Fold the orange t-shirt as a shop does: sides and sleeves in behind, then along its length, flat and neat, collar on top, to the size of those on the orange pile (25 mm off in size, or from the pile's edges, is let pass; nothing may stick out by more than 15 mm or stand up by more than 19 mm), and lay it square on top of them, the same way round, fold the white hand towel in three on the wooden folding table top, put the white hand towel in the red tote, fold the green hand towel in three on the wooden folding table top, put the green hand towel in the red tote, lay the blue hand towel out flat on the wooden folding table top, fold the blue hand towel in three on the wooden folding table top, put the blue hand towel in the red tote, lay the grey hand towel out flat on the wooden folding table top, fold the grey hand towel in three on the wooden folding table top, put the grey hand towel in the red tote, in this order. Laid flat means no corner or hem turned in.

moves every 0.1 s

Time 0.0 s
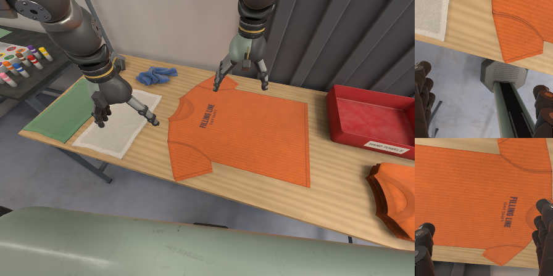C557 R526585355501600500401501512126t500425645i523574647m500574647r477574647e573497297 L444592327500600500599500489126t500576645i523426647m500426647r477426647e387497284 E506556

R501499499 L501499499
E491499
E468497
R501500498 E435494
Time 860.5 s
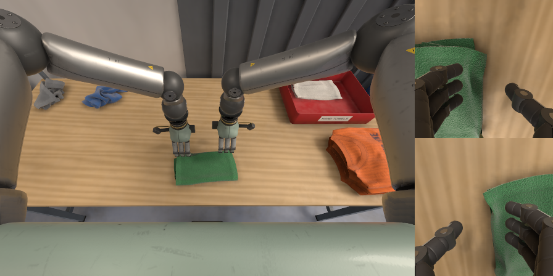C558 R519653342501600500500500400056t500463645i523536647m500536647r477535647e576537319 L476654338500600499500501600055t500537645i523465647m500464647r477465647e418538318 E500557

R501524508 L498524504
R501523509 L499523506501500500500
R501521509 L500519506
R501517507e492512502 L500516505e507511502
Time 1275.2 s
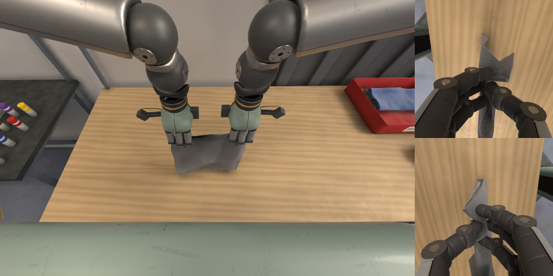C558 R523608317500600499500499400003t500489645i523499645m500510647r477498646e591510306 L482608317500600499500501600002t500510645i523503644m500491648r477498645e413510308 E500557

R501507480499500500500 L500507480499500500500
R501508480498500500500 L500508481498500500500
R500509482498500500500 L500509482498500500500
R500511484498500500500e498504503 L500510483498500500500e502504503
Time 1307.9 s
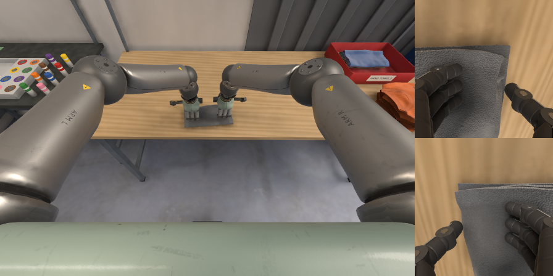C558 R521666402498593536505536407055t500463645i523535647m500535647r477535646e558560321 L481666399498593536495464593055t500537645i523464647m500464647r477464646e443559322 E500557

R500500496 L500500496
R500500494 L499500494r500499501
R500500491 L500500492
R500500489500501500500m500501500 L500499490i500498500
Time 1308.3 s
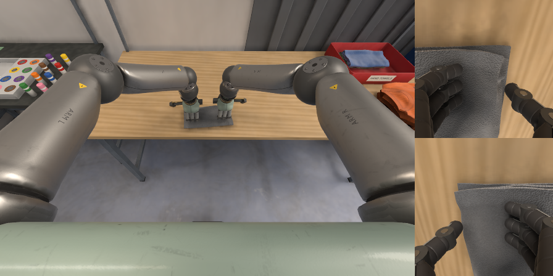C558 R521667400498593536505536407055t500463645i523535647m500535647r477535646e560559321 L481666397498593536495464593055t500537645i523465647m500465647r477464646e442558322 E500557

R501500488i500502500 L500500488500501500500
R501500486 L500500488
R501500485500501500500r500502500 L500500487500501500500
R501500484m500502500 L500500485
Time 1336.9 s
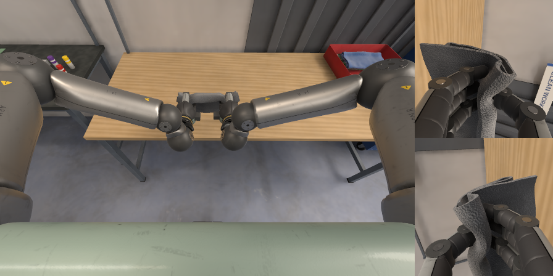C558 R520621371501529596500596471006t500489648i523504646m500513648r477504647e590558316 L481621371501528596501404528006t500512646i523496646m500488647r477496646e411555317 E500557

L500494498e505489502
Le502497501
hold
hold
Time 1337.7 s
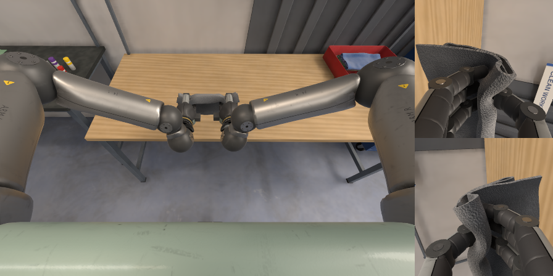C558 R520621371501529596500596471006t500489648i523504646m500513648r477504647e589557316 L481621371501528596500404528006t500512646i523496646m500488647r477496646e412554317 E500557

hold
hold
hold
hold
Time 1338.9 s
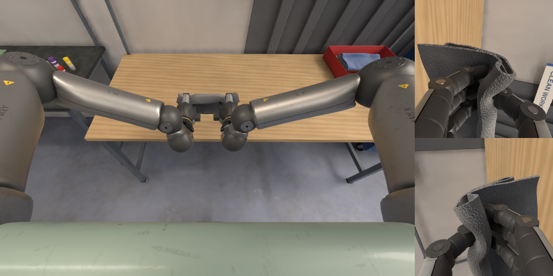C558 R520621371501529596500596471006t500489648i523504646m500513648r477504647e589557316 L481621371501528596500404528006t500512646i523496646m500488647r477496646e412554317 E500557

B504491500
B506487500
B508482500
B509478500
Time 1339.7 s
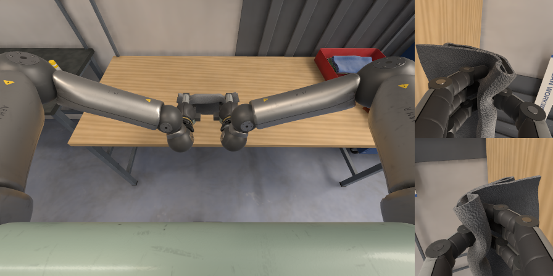C558 R520621371501529596500596471006t500489648i523504646m500513648r477504647e587557315 L481621371501528596500404528006t500512646i523496646m500488647r477496646e410554317 E500557

B517460499
B519456500
B520453500
B522450500
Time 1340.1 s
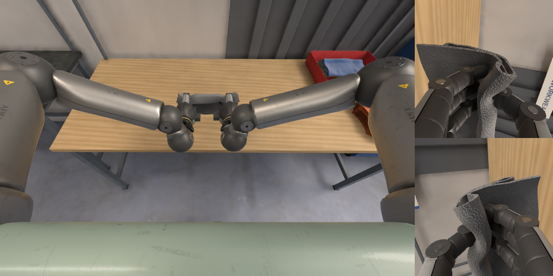C558 R520621371501529596500596471006t500489648i523504646m500513648r477504647e586557315 L481621371501528596500404528006t500512646i523496646m500488647r477496646e409554316 E500557

B523448500
B524445499
B525442499
B526440500
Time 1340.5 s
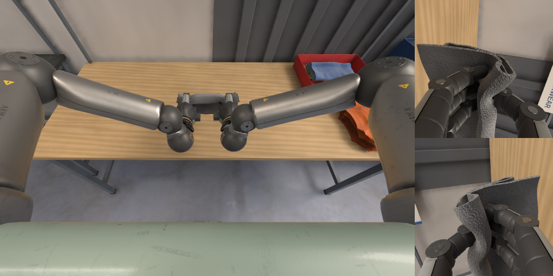C558 R520621371501529596500596471006t500489648i523504646m500513648r477504647e586557315 L481621371501528596500404528006t500512646i523496646m500488647r477496646e409554316 E500557

B527438500
L501499499 B528436499
B528436499
B529434500
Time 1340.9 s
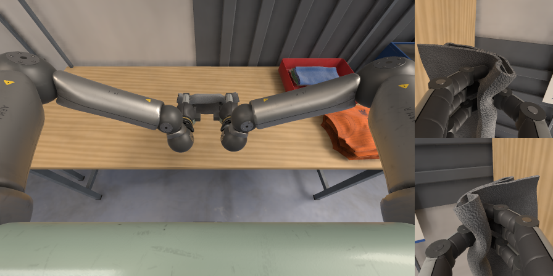C558 R520621371501529596500596471006t500489648i523504646m500513648r477504647e585557315 L481621371501528596500404528006t500512646i523496646m500488647r477496646e408554316 E500557

B529433500
B529432500
B530432500
B530431499
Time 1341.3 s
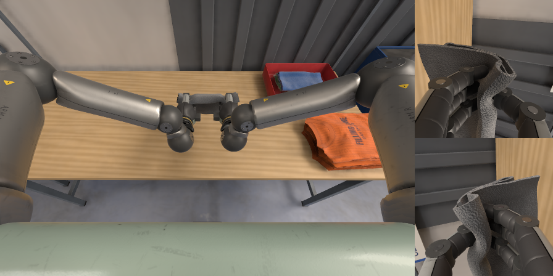C558 R520621371501529596500596471006t500489648i523504646m500513648r477504647e585557315 L481621371501528596500404528006t500512646i523496646m500488647r477496646e408554316 E500557

B530430499
B530431500
B530432500
B530432499
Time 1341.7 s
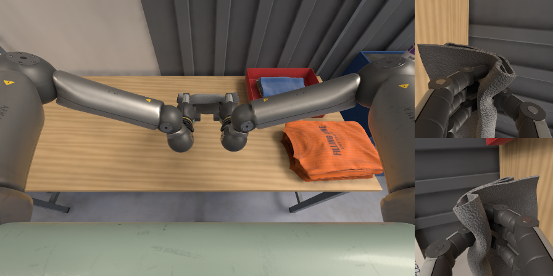C558 R520621371501529596500596471006t500489648i523504646m500513648r477504647e585557315 L481621371501528596500404528006t500512646i523496646m500488647r477496646e408554316 E500557

B529433499
B528435500
B527437500
B527438500
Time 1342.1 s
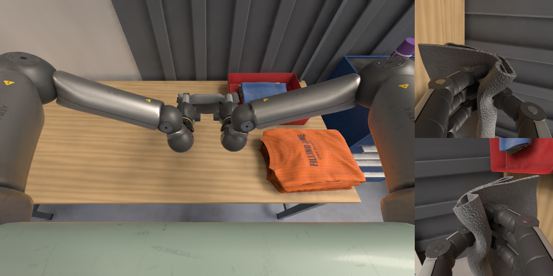C558 R520621371501529596500596471006t500489648i523504646m500513648r477504647e588557316 L481621371501528596501404528006t500512646i523496646m500488647r477496646e411554317 E500557

B526440499
B525442500
B524444500
B523447500
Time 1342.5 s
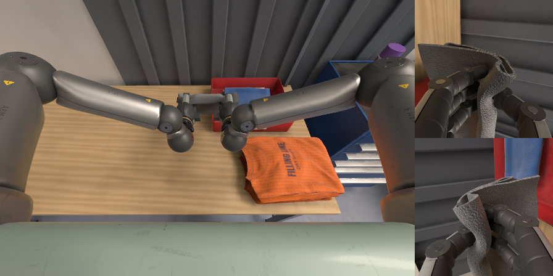C558 R520621371501529596500596471006t500489648i523504646m500513648r477504647e586557315 L481621371501528596501404528006t500512646i523496646m500488647r477496646e408554316 E500557

B522450499
B521453499
B519456500
B518459500
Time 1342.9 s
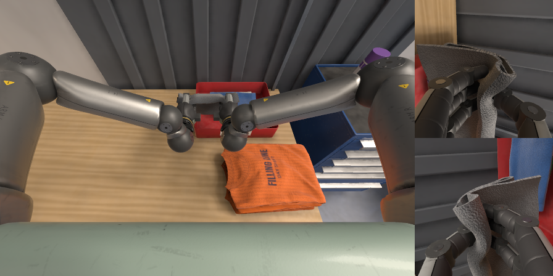C558 R520622371501529596500596471006t500489648i523504646m500513648r477504647e586557315 L481621371501528596501404528006t500512646i523496646m500488647r477496646e409554316 E500557

B516463500
B514467500
B513470500
B512474500
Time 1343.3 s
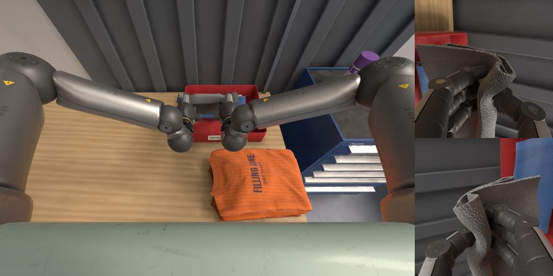C558 R520621371501529596500596471006t500489648i523504646m500513648r477504647e587557315 L481621371501528596501404528006t500512646i523496646m500488647r477496646e410555317 E500557

B510478500
B508482500
B506486499
B504490500
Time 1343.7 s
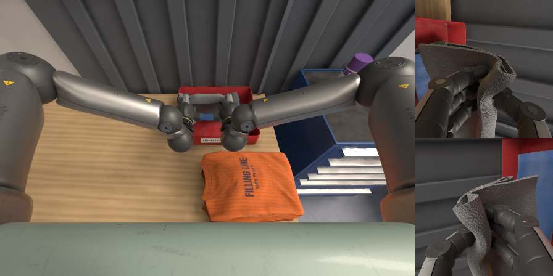C558 R520621371501529596500596471006t500489648i523504646m500513648r477504647e588557316 L481621371501528596501404528006t500512646i523496646m500488647r477496646e411554317 E500557

B502494500
hold
hold
hold
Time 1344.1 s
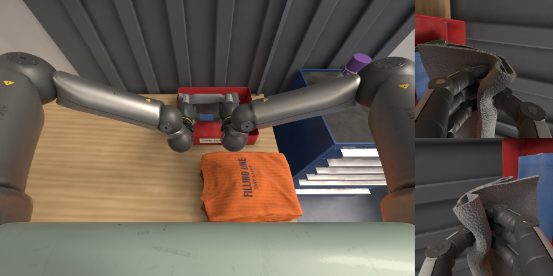C558 R520621371501529596500596471006t500489648i523504646m500513648r477504647e589557316 L481621371501528596500404528006t500512646i523496646m500488647r477496646e412555317 E500557

hold
hold
R502499504499500500500 L503499504499500500500
R504500509 L504499509
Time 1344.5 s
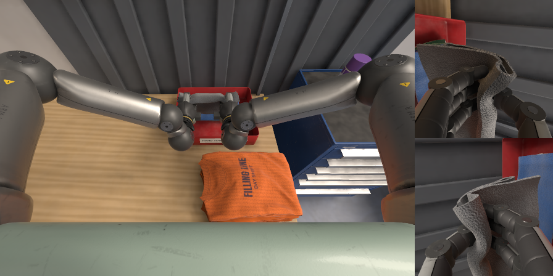C558 R521621373501529596500596471006t500489648i523504646m500513648r477504647e589556316 L482621373501529596500404529006t500512646i523496646m500488647r477496646e412554318 E500557

R505500515498500500500 L506500515498500500500
R507500520497500500500 L508501519497500500500
R508500522496500500500 L509500522496500500500
R508500522496499500500 L509500521496500500500
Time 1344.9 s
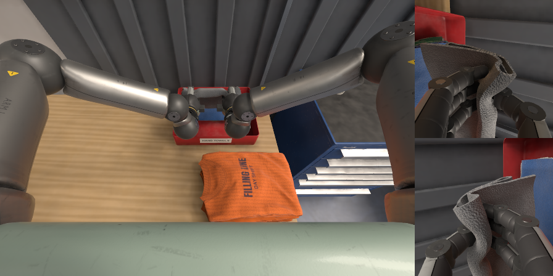C558 R524622381501534594500594466006t500489648i523504646m500513648r477504647e583542318 L485622382501534594500406534006t500512646i523496646m500488647r477496646e417550319 E500557

R508500521496499500500 L508500521496499500500
R508500521496500500500e494481498 L509500521496500500500
R508500522496500500500e503491497 L509500521497500500500
R509500522496500500500e510498496 L509500522497500500500
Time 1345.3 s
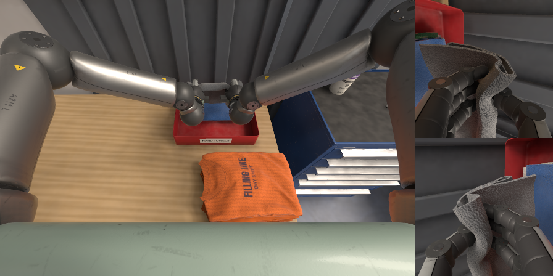C558 R527623390501538592500592462007t500490648i523504646m500514648r477504647e581533318 L488623390500538593500407538006t500512646i523496646m500488647r477496646e423547320 E500557

R509500522496500500500e511503497 L509501522496500500500
R508501522497499501500e511506498 L508500521496500500500
R508500521497499501500e510508499 L508500521496500500500
R508501521496500500500e510511498 L508501521497500499500
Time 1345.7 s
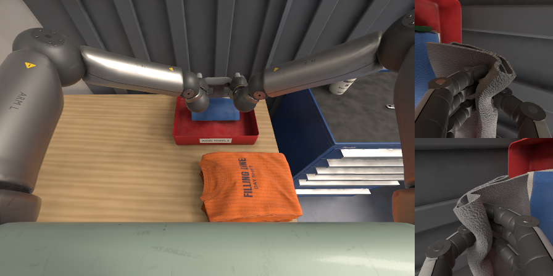C558 R531624402500544590500590456007t500490648i523504646m500514648r477504647e586535316 L492624402500544590500410544006t500512646i523496646m500488647r477496646e428546321 E500557

R505504521496500500500e506517501 L504505520496500500500
R502509520496500500500e502521502 L501509520495500500500
R500511520495500500500e499522502 L499511520495500500500
R499512519495499500500e497522504 L499512519495500500500
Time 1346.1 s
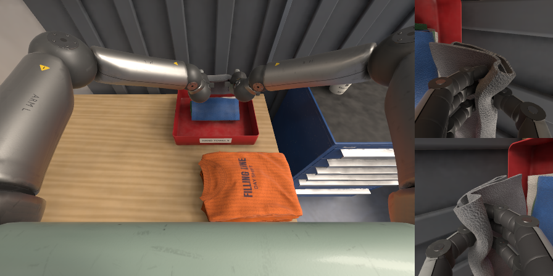C558 R532628411500551586500586449007t500490647i523504646m500514648r477505647e588543316 L493628411500551586500414551006t500512646i523496646m500488647r477496646e432548322 E500557

R499512519495499500500e494521502 L499512519495500500500
R499512518495500500500e489519504 L499512518495500500500
R500515512496500500500 L500516512496500499500
R500520505497500500500 L499520506497500499500
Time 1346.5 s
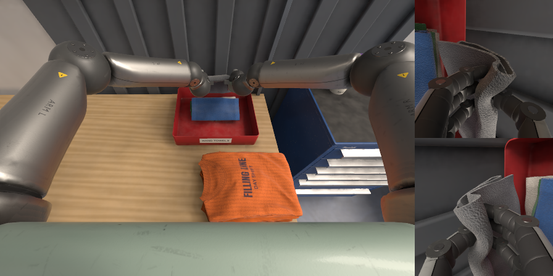C558 R532635418499557582500582443007t500490647i523504647m500514648r477505647e585550317 L493636418500557582499418557006t500511646i523496646m500488648r477496647e437552322 E500557

R499518501498500500500 L499517501498500500500
R499511500 L499511500499500500500
R500505499499500500500 L500505499499500500500
R500501499 L500501498
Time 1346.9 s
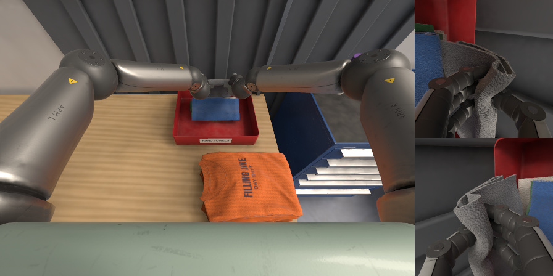C558 R532640418499558581500581442007t500490647i523504647m500514648r477505647e582554318 L493640418500558581500419558006t500511646i523496646m500488648r477496647e439556322 E500557

hold
hold
hold
hold
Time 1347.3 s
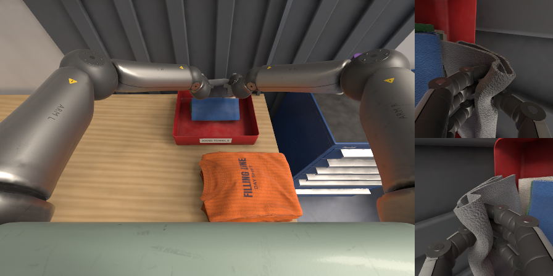C558 R532640419499558581500581442007t500490647i523504647m500514648r477505647e582554318 L493640418500558581500419558006t500511646i523496646m500488648r477496647e439556322 E500557

hold
R499498499 L499498499
hold
hold
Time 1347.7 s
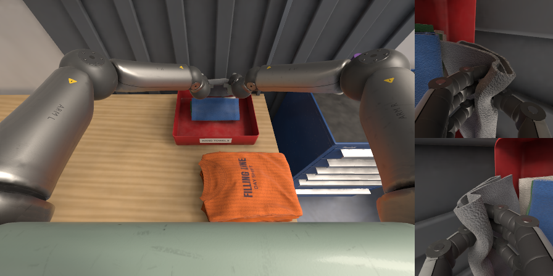C558 R532640419499558581500581442007t500490647i523504647m500514648r477505647e582554318 L493640419500558581500419558006t500511646i523496646m500488648r477496647e439556322 E500557

L499499499
hold
hold
hold
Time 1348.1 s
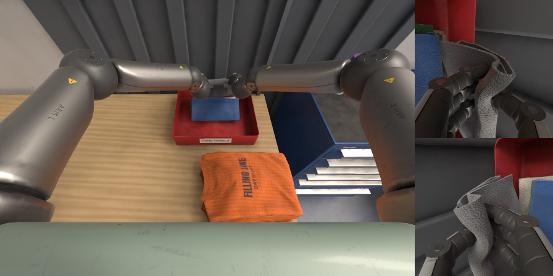C558 R532640419499558581500581442007t500490647i523504647m500514648r477505647e582554318 L493640419500558581500419558006t500511646i523496646m500488648r477496647e439556322 E500557

hold
hold
hold
hold
R500500497 L499500496
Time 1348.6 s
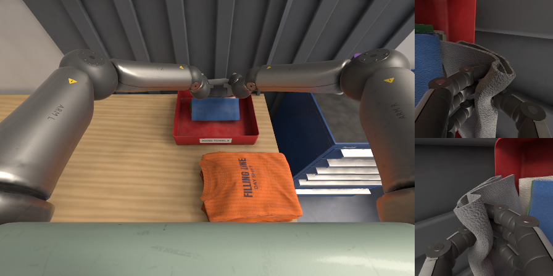C558 R532640419499558581500581442007t500490647i523504647m500514648r477505647e582554318 L493640419500558581500419558006t500511646i523496646m500488648r477496647e439556322 E500557

R500502494 L499502494
R500503491 L499503491
R499504489501500499500 L499504489
R500505489 L499505489
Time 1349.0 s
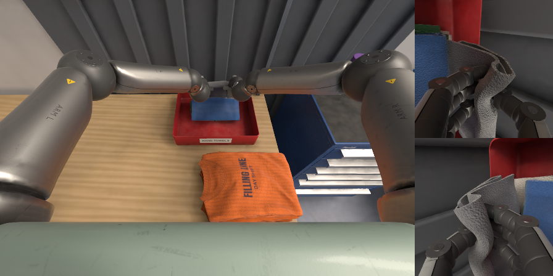C558 R532642416500558581500581442007t500490647i523504647m500514648r477505647e583554318 L493642416500558581500419558006t500511646i523496646m500488648r477496647e438556322 E500557

R500506489 L498506489
R500506490 L499506489
R500506489 L500507489
R500506489 L500507490
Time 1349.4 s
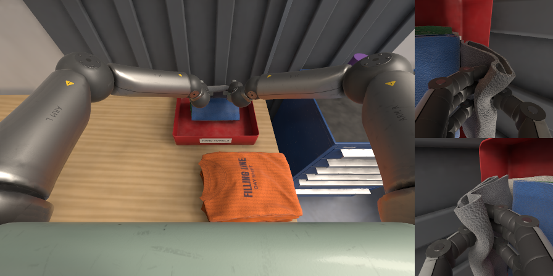C558 R532645412500558582501582442007t500490647i523504647m500514648r477505647e585556317 L493645412500558581500419558006t500511646i523496646m500488648r477496647e437558322 E500557

R500507489 L499507489
R499507490 L499506489
R500507490 L499507490
R500507490 L500507490
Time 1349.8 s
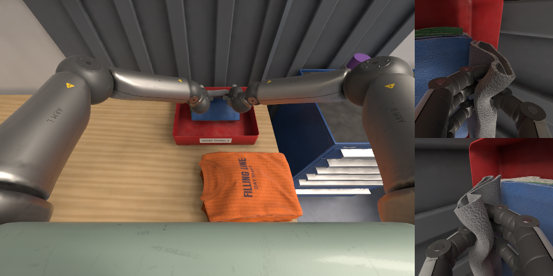C558 R532649408500558582501582442007t500490647i523504647m500514648r477505647e586557317 L493649407500558581500419558006t500511646i523496646m500488648r477496647e436559321 E500557

R500507490 L499507490
R500506491 L499507491
R500507491 L499507491
R500508491e502510498 L500507491
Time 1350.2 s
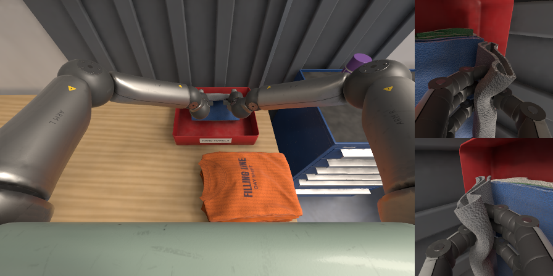C558 R532651404500558582501582442007t500490647i523504647m500514648r477505647e586559317 L493652404500558581500419558006t500511646i523496646m500488648r477496647e435561321 E500557

R500509491e504513497 L500509491
R500509492 L500509491e505503500
R499508492 L499508492e505503500
R499509492 L499508493
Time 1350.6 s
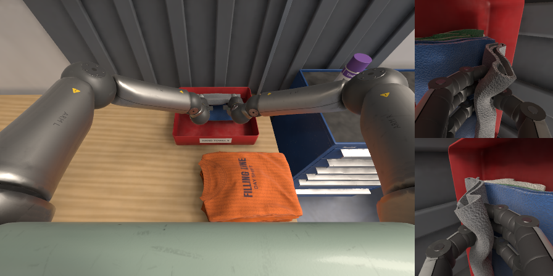C558 R532656401500558582501582442007t500490647i523504647m500514648r477505647e587562316 L493656401500558581500419558006t500511646i523496646m500487648r477496647e436562321 E500557

R499509493 L500510493
R500507495 L500507495
R500505496 L499505496
L499502497
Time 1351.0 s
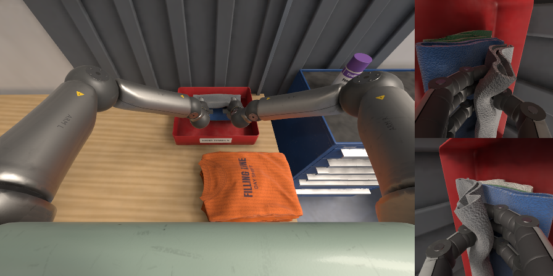C558 R532660399500558582501582442007t500490647i523504647m500514648r477505647e587564315 L493659399500558581500419558006t500511646i523496646m500487648r477496647e436564321 E500557

L500500498
R500499499
hold
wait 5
R500499498 L499499497
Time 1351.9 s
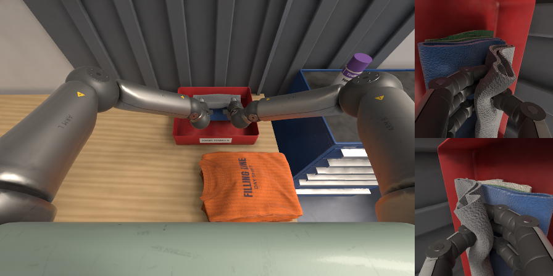C558 R532660399500558582501582442007t500490647i523504647m500514648r477505647e587564315 L493660399500558581500419558006t500511646i523496646m500487648r477496647e437564321 E500557

R500499496 L499499496
R499498495499500500500 L499499495
R499498494 L500499494499500500500
R499499493499500501500 L500499493
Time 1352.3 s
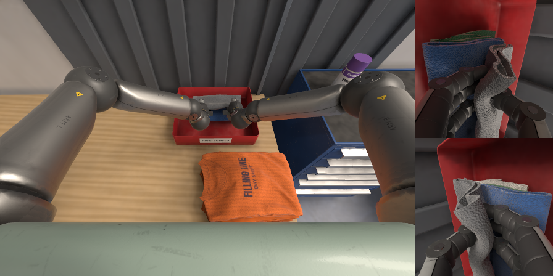C558 R532660397500559581501581441007t500490647i523504647m500514648r477505647e588564315 L493660397500559581500419559006t500511646i523496646m500487648r477496647e436564321 E500557

R500500493 L499499493
R500499495499500500500 L499499494
R500499496 L499499496499500500500
R500499497
